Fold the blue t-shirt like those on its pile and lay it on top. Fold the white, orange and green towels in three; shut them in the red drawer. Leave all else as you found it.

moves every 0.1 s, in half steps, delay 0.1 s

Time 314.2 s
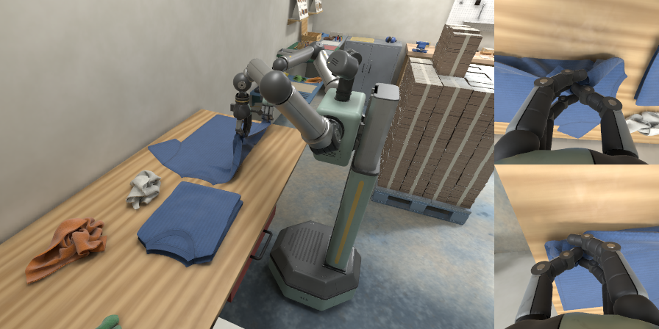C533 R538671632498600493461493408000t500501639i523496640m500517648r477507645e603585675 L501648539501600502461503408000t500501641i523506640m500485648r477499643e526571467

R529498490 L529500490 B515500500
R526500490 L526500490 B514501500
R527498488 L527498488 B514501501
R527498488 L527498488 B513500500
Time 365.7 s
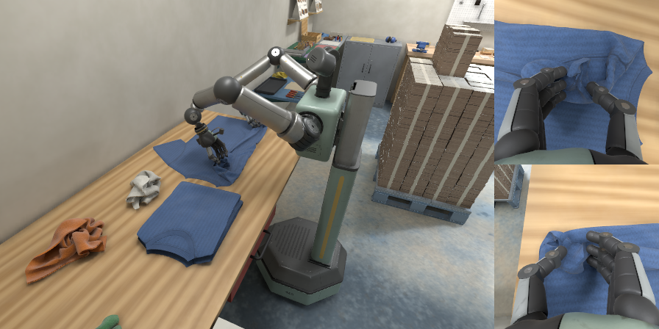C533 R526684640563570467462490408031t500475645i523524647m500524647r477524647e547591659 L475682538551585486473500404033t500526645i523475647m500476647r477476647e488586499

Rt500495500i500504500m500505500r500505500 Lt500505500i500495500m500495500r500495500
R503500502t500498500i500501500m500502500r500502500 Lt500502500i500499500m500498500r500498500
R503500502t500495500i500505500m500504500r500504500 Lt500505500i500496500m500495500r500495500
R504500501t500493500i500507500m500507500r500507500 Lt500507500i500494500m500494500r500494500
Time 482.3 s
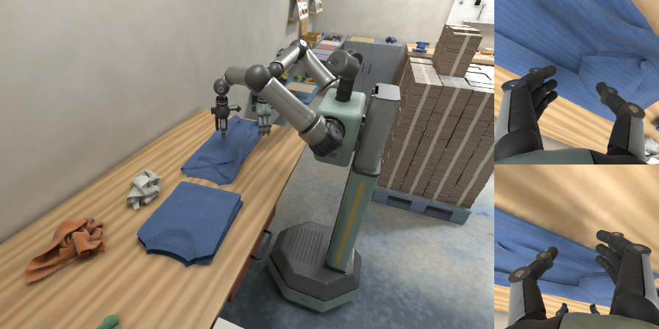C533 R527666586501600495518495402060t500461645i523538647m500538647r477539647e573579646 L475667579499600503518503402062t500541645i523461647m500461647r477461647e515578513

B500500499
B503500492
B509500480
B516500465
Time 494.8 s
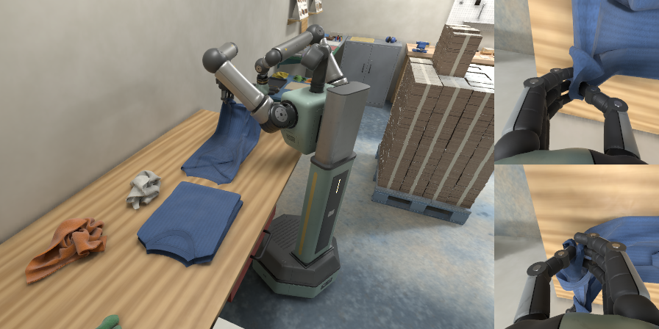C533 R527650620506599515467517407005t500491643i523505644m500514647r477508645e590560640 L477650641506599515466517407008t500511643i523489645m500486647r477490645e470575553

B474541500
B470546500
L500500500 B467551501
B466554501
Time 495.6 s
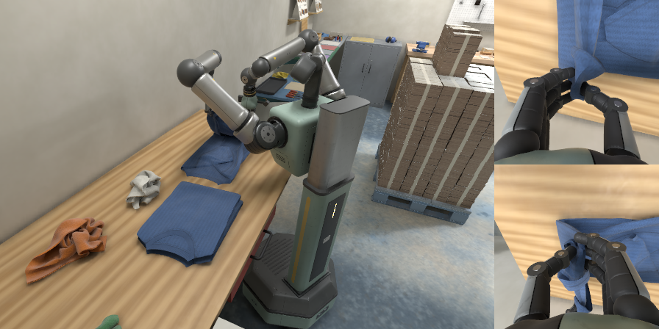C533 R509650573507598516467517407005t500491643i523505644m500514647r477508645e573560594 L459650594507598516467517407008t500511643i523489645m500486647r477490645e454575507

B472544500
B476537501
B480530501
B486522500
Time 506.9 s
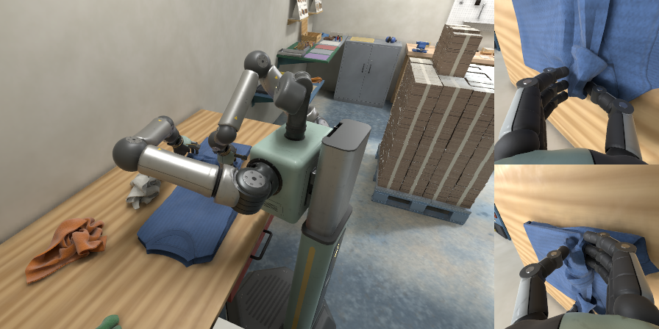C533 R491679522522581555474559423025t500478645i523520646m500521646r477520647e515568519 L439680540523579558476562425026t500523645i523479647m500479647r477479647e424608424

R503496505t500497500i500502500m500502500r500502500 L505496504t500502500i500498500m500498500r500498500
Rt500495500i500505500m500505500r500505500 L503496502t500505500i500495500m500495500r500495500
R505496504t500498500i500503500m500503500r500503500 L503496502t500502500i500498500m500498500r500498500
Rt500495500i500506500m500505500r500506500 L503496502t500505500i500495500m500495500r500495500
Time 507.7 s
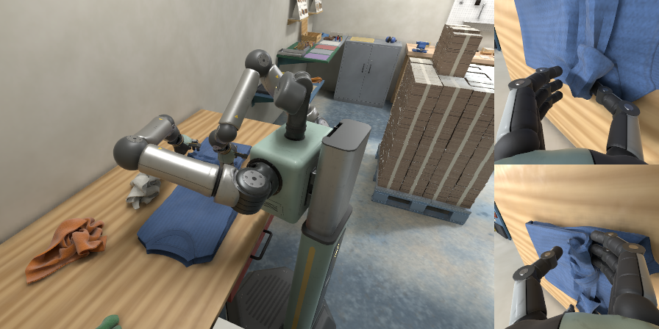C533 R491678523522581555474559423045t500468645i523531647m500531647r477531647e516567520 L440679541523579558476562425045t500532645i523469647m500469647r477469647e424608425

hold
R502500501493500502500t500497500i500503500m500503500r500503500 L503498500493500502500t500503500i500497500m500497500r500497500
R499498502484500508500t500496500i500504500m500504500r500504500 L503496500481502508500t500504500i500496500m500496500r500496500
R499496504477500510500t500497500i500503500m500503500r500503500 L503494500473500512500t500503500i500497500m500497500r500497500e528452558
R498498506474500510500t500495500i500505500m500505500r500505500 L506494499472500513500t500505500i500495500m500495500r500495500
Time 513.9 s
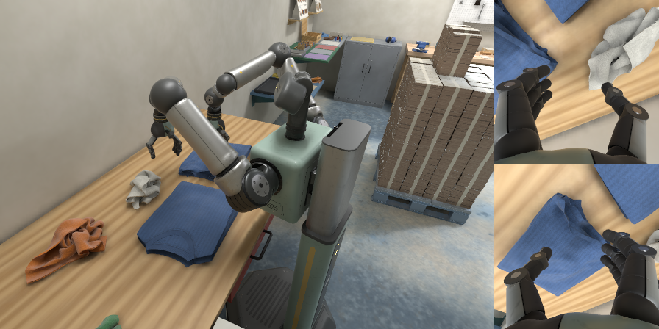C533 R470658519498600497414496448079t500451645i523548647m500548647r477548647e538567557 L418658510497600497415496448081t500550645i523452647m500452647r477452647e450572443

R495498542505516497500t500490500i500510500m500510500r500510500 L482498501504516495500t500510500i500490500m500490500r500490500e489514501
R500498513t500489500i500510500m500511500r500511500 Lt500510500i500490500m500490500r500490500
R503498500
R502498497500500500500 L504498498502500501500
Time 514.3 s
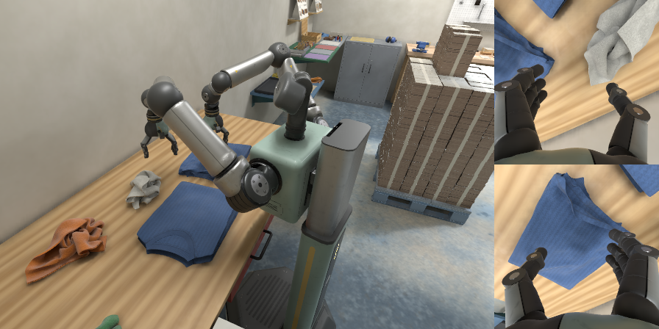C533 R469658527500600500410500457100t500441645i523558647m500558647r477558647e538567557 L414658511500600500410500457100t500559645i523441647m500441647r477441647e448574442

L503498500
hold
hold
R503498500
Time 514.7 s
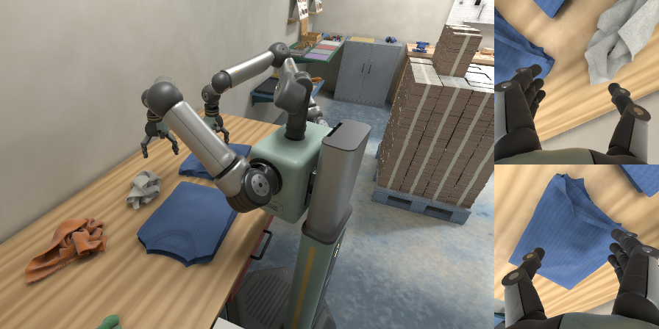C533 R469658526500600500410500457105t500438645i523560647m500561647r477561647e538567557 L414658511500600500410500457104t500562645i523439647m500440647r477440647e448574441

hold
R503498500 L503498500
hold
L503500500
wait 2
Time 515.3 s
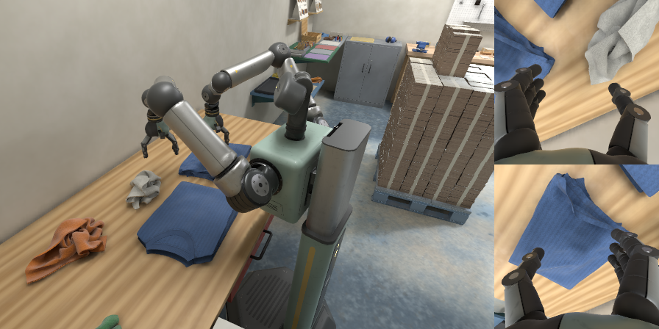C533 R469658527500600500410500457105t500438645i523560647m500561647r477561647e538567557 L414658511500600500410500457105t500562645i523439647m500440647r477440647e448574442

B500497501
B499489505
B497476511
B496463517
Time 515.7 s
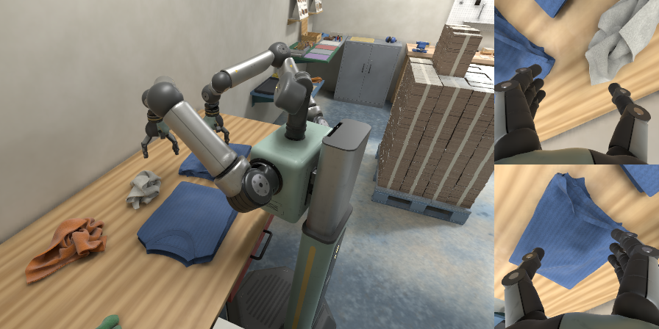C533 R469658527500600500410500457105t500438645i523560647m500561647r477561647e538567558 L415658511500600501410500457105t500562645i523439647m500440647r477440647e449574442

B495453521
B495446525
B495441527
B494438529
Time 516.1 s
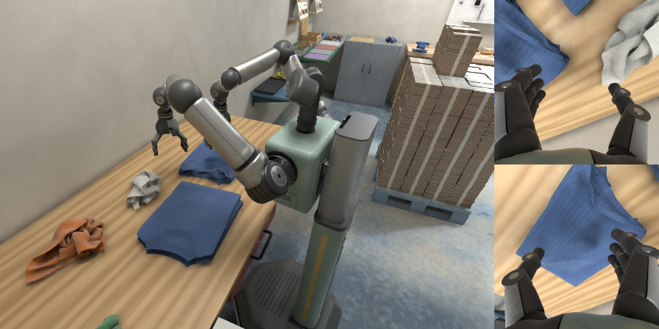C533 R478658537500600500413500451105t500438645i523560647m500561647r477561647e545567572 L425658518500600500413500451105t500562645i523439647m500440647r477440647e462574451

B494438529
B495440528
B495446525
B495452522
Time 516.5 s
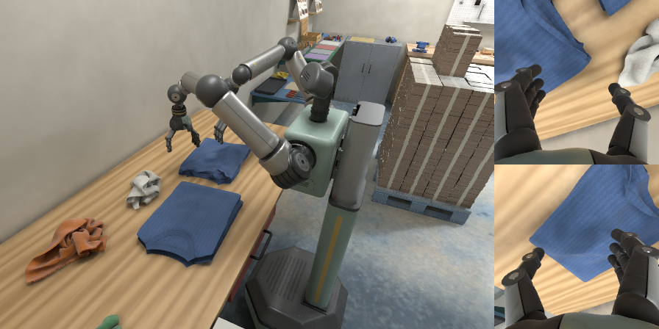C533 R488658551500600500417500444105t500438645i523560647m500561647r477561647e551567592 L437658528500600500417500444105t500562645i523439647m500440647r477440647e480574464

B496461518
B498473513
B499486507
hold
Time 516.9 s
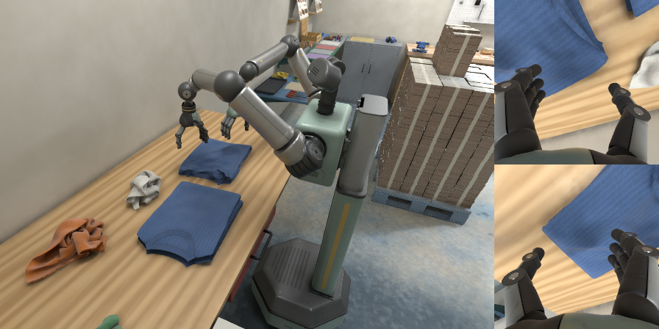C533 R494658562500600499421500439105t500438645i523560647m500561647r477561647e554567605 L444658535500600500421500439105t500562645i523439647m500440647r477440647e491574473

hold
hold
hold
hold
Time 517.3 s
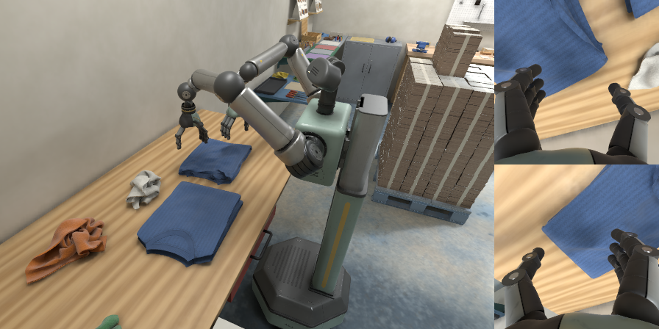C533 R493658561500600500421500439105t500438645i523560647m500561647r477561647e554567606 L443658534500600501421500439105t500562645i523439647m500440647r477440647e491574474

hold
hold
hold
R504506498t500501500r500499500 L506508505t500499500m500501500
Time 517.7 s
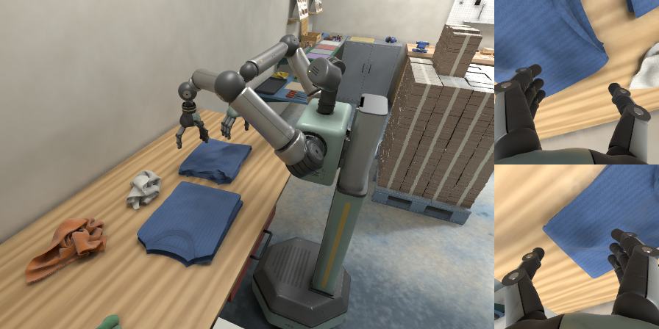C533 R494658562500600500421500439105t500438645i523560647m500561647r477561647e554567606 L444658535500600500421500439105t500562645i523439647m500440647r477440647e491574474

R507516501t500504500r500499500 L513516513t500498500
R506520502t500508501i500498500m500498500r500497500 L515520517t500493500i500502500m500503500r500502500
R506518502t500503500r500498500 L513522516t500497500m500502500
R507518501t500499500i500501500m500501500r500501500 L513522513i500504500m500503500r500503500
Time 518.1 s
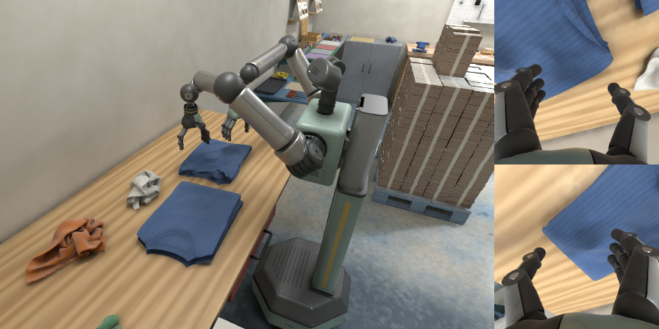C533 R494660562500600500421500439103t500439645i523560647m500561647r477560647e554568607 L445661536500600500421500439103t500561645i523439647m500440647r477440647e490575475

R507520501499502502500t500502500i500499500m500499500r500498500 L514520511501500498500i500501500m500501500r500501500
R507522501t500498500r500499500 L514522511t500502500
R507522501t500502500i500496500m500496500r500496500 L511522512t500498500i500502500m500504500r500503500
R506524499t500503500i500496500m500496500r500496500 L508522512500502500500t500497500i500504500r500504500
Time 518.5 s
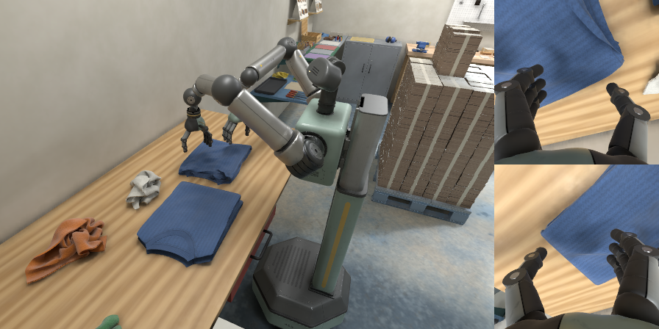C533 R495666562500600499420499440100t500442645i523559647m500559647r477558647e552571609 L448667540501600501421501439098t500559645i523442647m500443647r477442647e488578476

R504524501i500496500m500496500r500496500 L510524510m500505500
R504526501i500496500m500496500r500496500 L511526509t500497500i500504500r500504500
R504526501500500503500t500502500i500496500m500496500r500496500e492510504 L509524507501500498500i500504500m500504500r500504500
R506528499t500502500i500496500m500496500r500496500e492510504 L508524506t500498500i500504500r500504500
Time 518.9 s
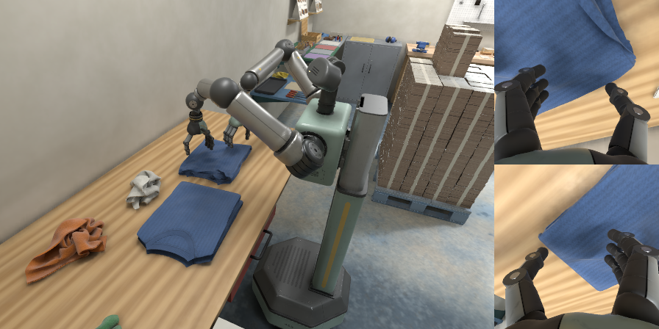C533 R496671562500600499420499439093t500444645i523554647m500555647r477554647e550573611 L450672543501600500420501439091t500556645i523446647m500447647r477446647e487581478

R504526498t500503500i500496500m500496500r500496500e489514504 L505524504t500497500i500504500m500503500r500504500
R503528500t500503500m500496500e486516504 L504526501t500497500
R502528501t500503500e486516504 L504524501t500496500
R501528498t500501500m500499500e486516504 L503522500t500499500m500501500
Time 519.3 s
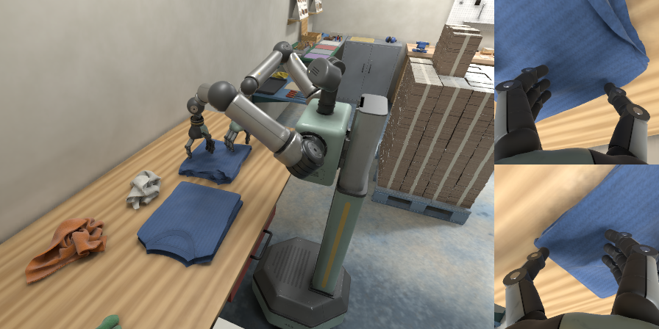C533 R497678562499600499420498440086t500446645i523550647m500550647r477550647e549576612 L451678544502600501420502439086t500554645i523450647m500450647r477450647e485584478

R502526497t500505500i500497500m500498500r500497500e485516503 L501522498t500494500i500503500m500504500r500503500
R503528500t500502500i500499500m500499500r500499500e486514502 L501524498t500498500i500501500m500501500r500501500
R503526500t500504500i500498500m500498500r500498500 L501520498t500496500i500501500m500502500r500502500
R503516500t500508500i500496500m500495500r500495500 L503510500t500501500i500499500m500499500r500499500
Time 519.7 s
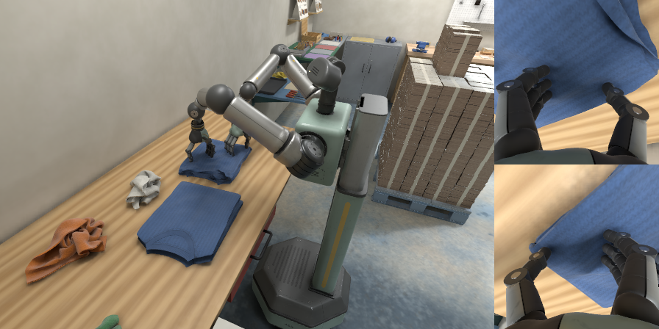C533 R496684562498600499420498440082t500449645i523548647m500549647r477548647e546579612 L451684544502600501421502439080t500550645i523452647m500452647r477452647e483587479

Rt500510500i500495500m500494500r500494500 L503502500
Rt500506500m500495500r500496500 Lm500498500
Rt500502500r500497500
L501500498
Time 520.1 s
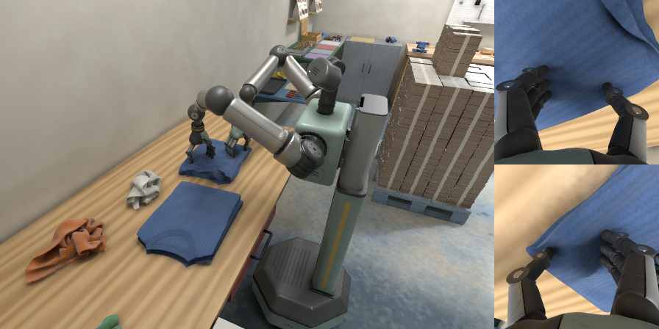C533 R496686562498600499420498440071t500456645i523545647m500545647r477545647e545580612 L451685544502600501420502439082t500551645i523451647m500451647r477451647e483588479

Rt500501500i500497500m500496500r500496500
Rt500500499m500497500r500497500 L501500498
L501500498
Rm500498500r500498500
Ri500498500
Li500501500m500501500
hold
Rt500500501r500498500
hold
hold
Lr500500499
hold
Li500501499
hold
hold
Lr500500501
Li500500501
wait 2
Lm500500501
Lm500500501r500501500
Lm500499500
L501500498m500500499
R503502500 L501504498
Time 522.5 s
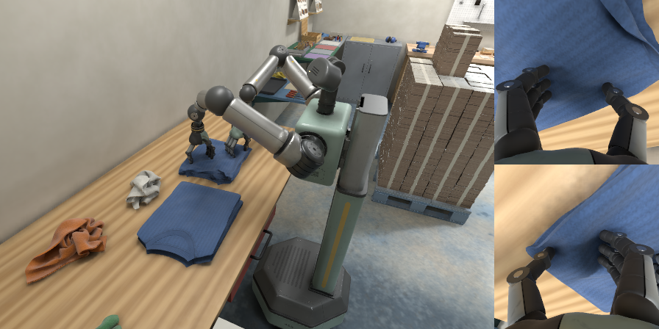C533 R496686562498600499420498440070t500456645i523543647m500543647r477543647e545580612 L450685544502600501420502439082t500551645i523451647m500451647r477451647e483588479

L501506498
R503504500 L501506498
L501506498t500500499
hold
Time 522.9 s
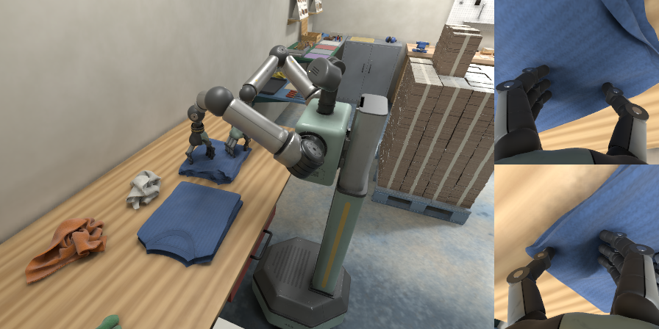C533 R496687562498600499420498440070t500456645i523543647m500543647r477543647e545580612 L450686544502600501420502439082t500550645i523451647m500451646r477451647e482588479

L501502498500500500500
Lm500501501
hold
hold
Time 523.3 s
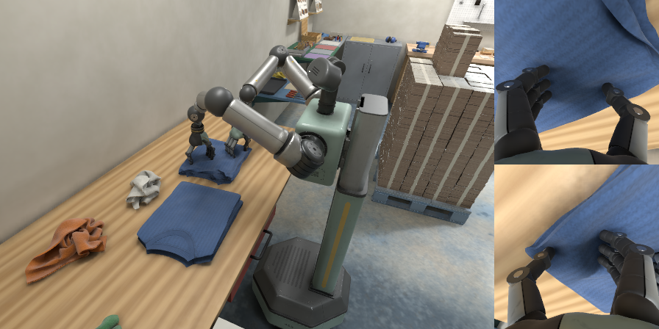C533 R496687562498600499420498440070t500456645i523543647m500543647r477543647e545580612 L450686544502600501420502440082t500550644i523451647m500451646r477451647e482589479

R501502511500494500500 L506502499500494500500i500500499
R501502521498488499500 L508502499500488500500
R501502524500486497500 L511502499499484502500
R502502527501486498500 L513502500499484502500t500500501
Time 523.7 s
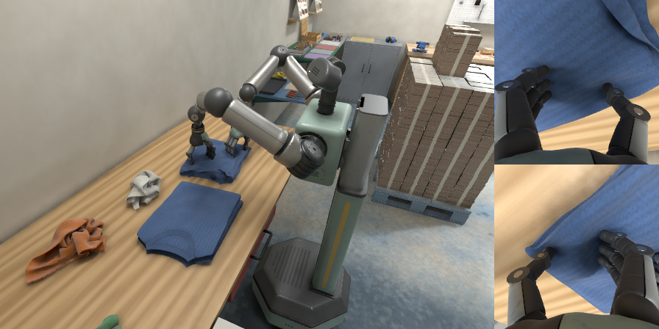C533 R496687565498600498424497435070t500456645i523543647m500543647r477543647e546581614 L451686544502600502424503435081t500551644i523451646m500451647r477451647e482589478

R502502527501484498500 L514502501500484500500
R500502526501484498500 L513502500500484500500t500500501i500500501
R498502524501486498500 L513502500499484502500
R498502524501486498500 L513502500499484502500
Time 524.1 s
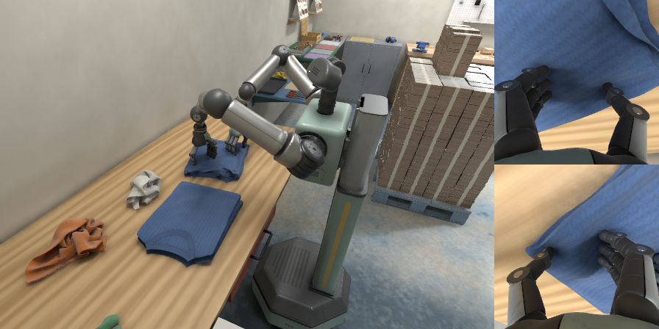C533 R496687570498600498432497427070t500456645i523543647m500543647r477543647e548580616 L454686544501600502432503426082t500551645i523451646m500452647r477451647e481589476

R500502526500484500500 L514502501498484499500e500500503
R498502524500484500500 L516502500498484499500m500499499
R498502524503486500500e502496497 L516502500499486502500
R498502524503486500500 L514502501500486500500
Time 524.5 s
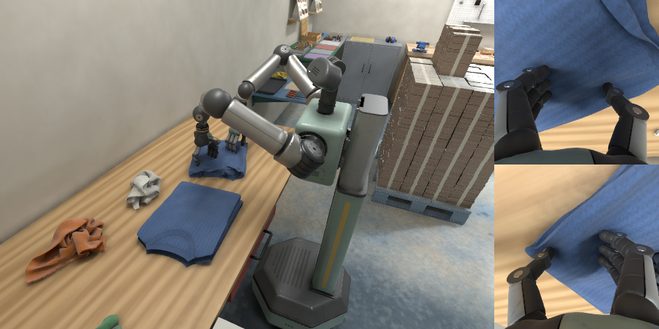C533 R495687575498600497441497419070t500456645i523543647m500543647r477543647e550580618 L456686544501600502441502419082t500551645i523451647m500452647r477451647e481589476

R498502522501484498500 L514502501500484500500
R497502523501484498500e497512510 L516502500500484500500
R497502523501484498500e497516513 L516502500500484500500t500499500
R497502523501486498500e498514512 L516502502497484500500m500500501
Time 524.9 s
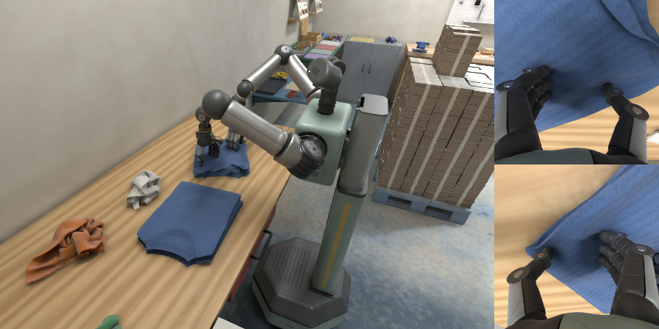C533 R494687579499600498451497413070t500456645i523543647m500543647r477543647e551580619 L459686544501600503451503413082t500551645i523451647m500451646r477451647e480590475

R497502520501486498500 L517502501497484500500t500499499
R497502520500486500500 L516502500500486500500
L510502500500490500500
R501502506503496500500 L506502499
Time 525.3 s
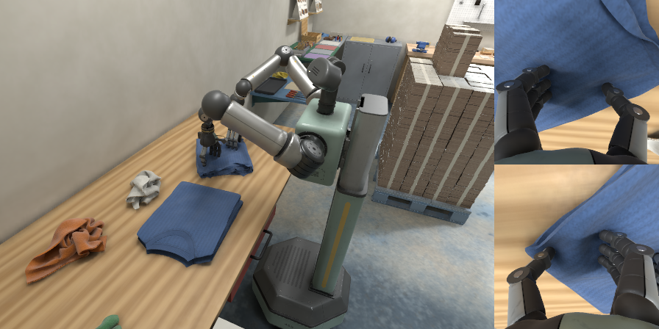C533 R493687583499600497460497409070t500456645i523543647m500543647r477543647e552582622 L461686545501600502459502409081t500550645i523451647m500451647r477451647e480590474

hold
Lt500501500
Li500499499
hold
hold
Lt500501501
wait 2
Li500500501
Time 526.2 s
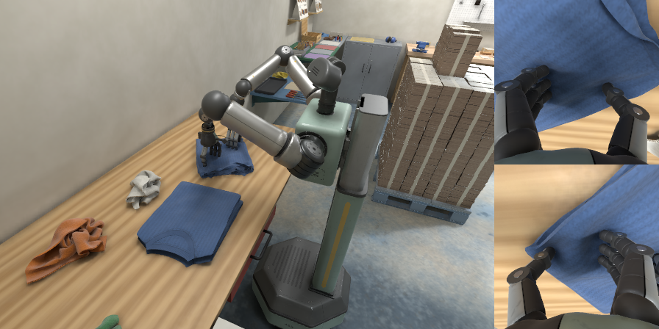C533 R492687583499600498461498408070t500456645i523543647m500543647r477543647e552582622 L462686545501600502461502408082t500551645i523451647m500451647r477451647e480590474

hold
hold
hold
Lm500499500
hold
hold
hold
hold
Lt500500499
hold
hold
Li500501500
hold
Lr500499500
Lm500500499r500499500
Lr500500501
Lt500501501r500500501
Lr500501500
Lm500500501
hold
hold
hold
Li500500499
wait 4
Li500500501
Lt500500499
hold
hold
hold
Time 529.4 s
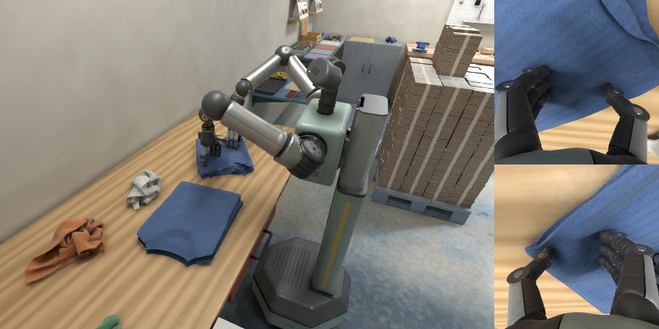C533 R492687583499600498461498408070t500456645i523543647m500543647r477543647e552582622 L462686545501600502461502408082t500550645i523451647m500451647r477451647e480590474

R498502506501494498500 L508502496500494500500
R494502511501488498500e492512504 L513502493500486500500
R493502512500484500500e491518508 L516502492498484499500
R493502512500484500500e492514507 L515502494497484500500t500500501
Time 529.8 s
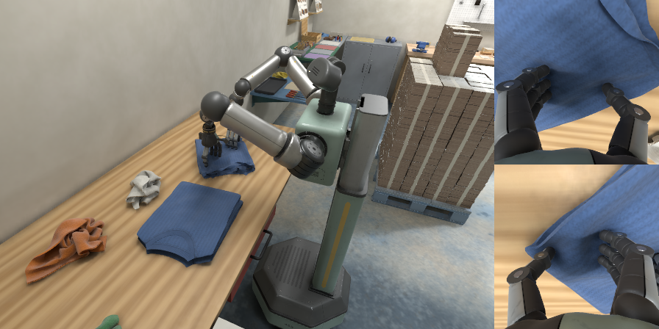C533 R491687585499600498467498406070t500456645i523543647m500543647r477543647e552583622 L463686544501600503467503406082t500550644i523451647m500451647r477451647e480591473

R493502512503484500500e491508498 L518502494499484502500
R491502511503484500500e491504495 L518502494500482500500
R491502508501484498500e492502494 L516500492498482499500
R491502508500484500500 L516502492498484499500
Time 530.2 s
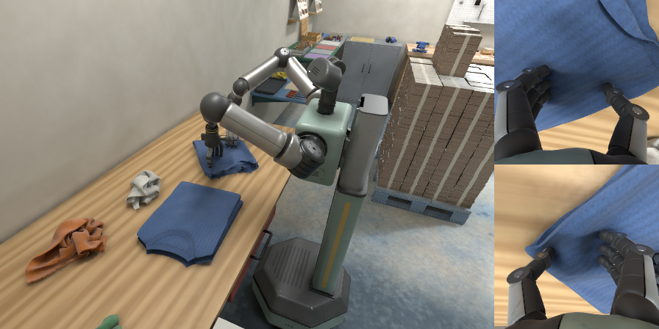C533 R489686587499600498479498402070t500456645i523543647m500543647r477543647e551584623 L467686543500600503479503402082t500550645i523451647m500451647r477451646e479591471

R491502511500484500500 L518502494500484500500
R490502510503484500500e488510498 L519502495499484502500t500501500
R491502508503484500500e486514499 L518502494497484500500
R492502507501484498500e487512500 L518502494498484499500
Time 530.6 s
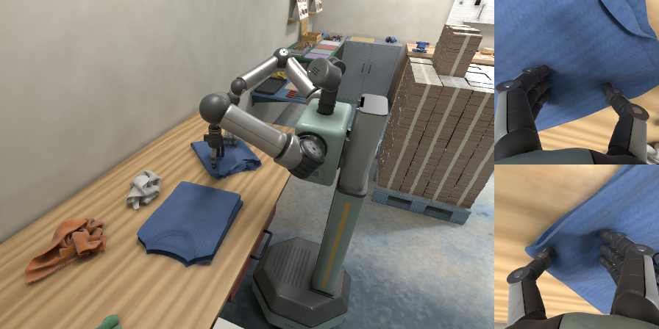C533 R487687588500600498491498400070t500456645i523543647m500543647r477543647e550585622 L470686542500600503491503400082t500550645i523451647m500451647r477451646e479591470

R489502507500484500500 L518502497498482499500
R489502507502482501500 L518502497500482500500
R491502505503482500500 L519502495500484500500r500502500
R491502505501484498500 L519502495498484499500m500501500
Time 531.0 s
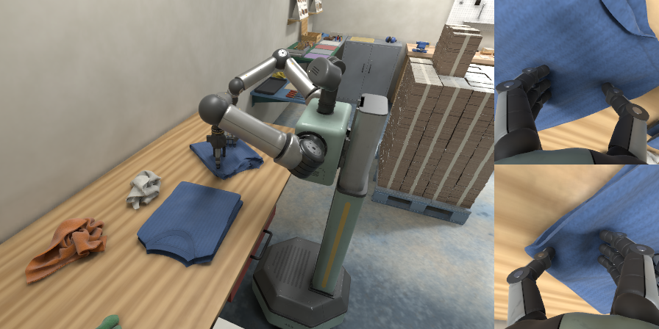C533 R485687590500600498504498400070t500456645i523543647m500543647r477543647e549586622 L473686542500600503504503400082t500550645i523451647m500451647r477450646e478592469

R489502504500484500500 L519502495498484499500
R489502504502484501500e490510497 L520502498498482499500
R489502504502484501500e487516497 L520502498499482502500
R490502503501484498500e487514497 L520502498499484502500
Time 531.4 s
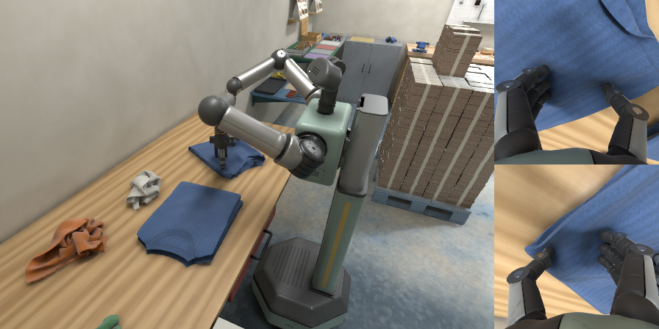C533 R482687590500600498516498401070t500456645i523543647m500543647r477542647e547587621 L477686541500600503517503401082t500550645i523451647m500451647r477451646e478593469

R490502503501484498500 L520500498498484499500t500502499
R490502503502484501500 L520502498498484499500
R489502501502482501500 L521502499498484499500
R492502501500482500500 L521502499498484499500m500502500r500503501
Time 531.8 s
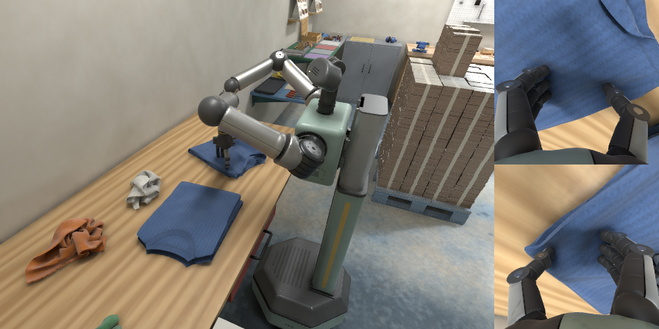C533 R480687591500600498528498404070t500456645i523543647m500543647r477542647e545588620 L481687541499600502528503404083t500551645i523451647m500450647r477451646e478593469

R492502501500484500500 L521502499500484500500e502498507
R490502500502484501500 L520502501500482500500i500501499
R490502500502484501500 L520502501498482499500
R491502498503484500500 L520502501498484499500
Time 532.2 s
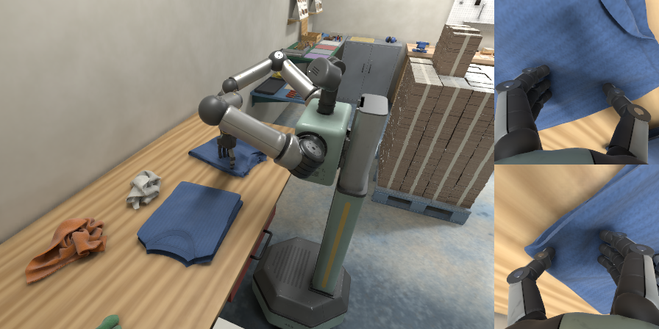C533 R478687590501600498540498408070t500456645i523543647m500543647r477542647e544588618 L484686542499600503540503409083t500551644i523451646m500451646r477451647e478593470

R490502497501484498500 L520502501498484499500t500500501
R490502497500484500500 L520502501498484499500r500502500
R490502497502484501500e488512496 L520502501498484499500i500500501
R493502497502484501500e488516498 L520502501500484500500
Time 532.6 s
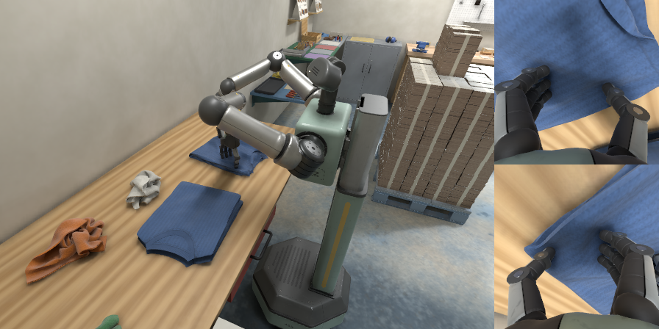C533 R475687590501600498551498414070t500456645i523543647m500543647r477542647e542587616 L488686542499600502551503414082t500551645i523451646m500451646r477451647e478593471

L514502501500490500500
R498502499 Lr500503499
hold
hold
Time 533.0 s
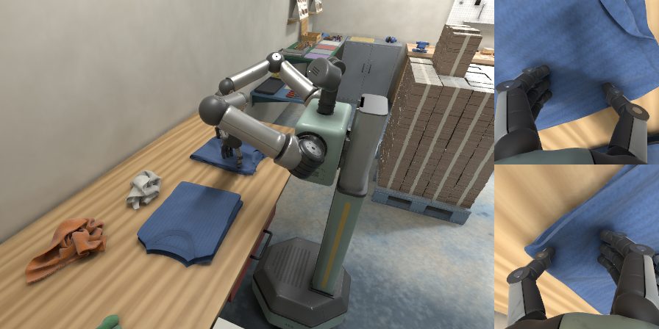C533 R474687589501600498555498417070t500456645i523543647m500543647r477542647e541589616 L490686543499600503556503417082t500551645i523451647m500451646r477452647e478594472

hold
Lr500501500
hold
hold
Lr500501501
Lt500500499r500500501
hold
hold
hold
hold
hold
Lm500502501
Lt500500501i500501500
hold
Lm500502500
Lt500501500
Lt500501500
hold
hold
Lr500499500
Lr500499500
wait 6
Lt500501500m500502499
hold
hold
hold
hold
Lm500501501
hold
Lm500501501
Lr500500499
hold
hold
B498500500
Lr500500501 B491500500
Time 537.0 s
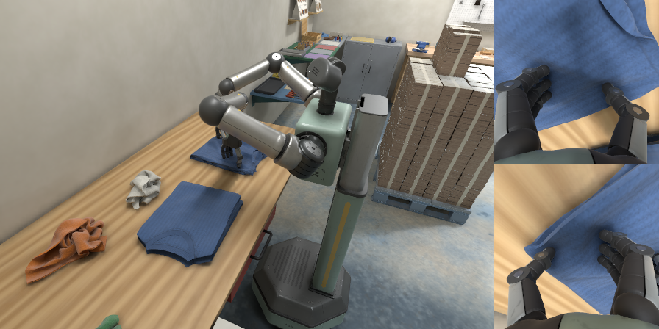C533 R474687589501600498555498417070t500456645i523543647m500543647r477542647e541589616 L490687543499600503556503417081t500550645i523451647m500452647r477451646e478594472

Lm500501500 B478500500
Lt500502500m500501500r500501501 B464500500
R512500497502498501500m500499500 B452501500
L512500494497500500500r500502501 B445501500
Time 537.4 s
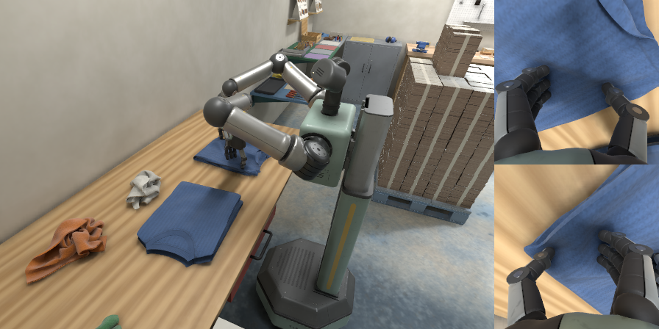C533 R481687586501600498555497417069t500455645i523541647m500542646r477541646e549589613 L497687540499600503556503417082t500550645i523451647m500450647r477450646e486593468

L504502495 B441500500
R499504502 Lr500502500 B440500501
Lm500502500r500503500 B444501501
Lt500502499 B449501500
